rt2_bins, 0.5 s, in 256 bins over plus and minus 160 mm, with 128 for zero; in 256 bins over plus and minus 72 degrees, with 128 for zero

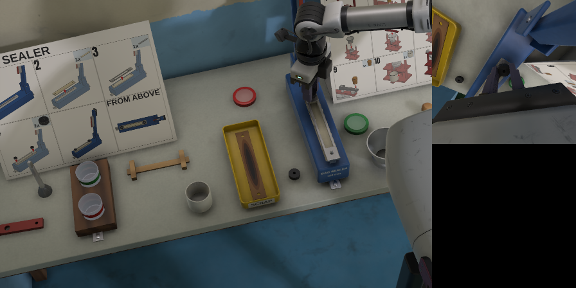R 745 162 94, 1 0 -100, 75 -67 0, 24. Camera -313 453 1384, 60 -3 -80, -19 -98 -10

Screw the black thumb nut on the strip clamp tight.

0 128 128 128 129 128 144 165
